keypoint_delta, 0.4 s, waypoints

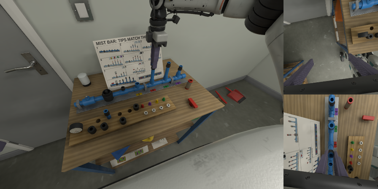R 66 285 468, 0 100 0, 23 0 -97, 20. L -444 276 38, 0 100 0, 95 0 31, 128. Base. Head -18 49. Camera 465, 0 75 66, 100 0 0

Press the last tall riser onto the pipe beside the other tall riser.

R500510500505500481496500519 L500500500 B500500501
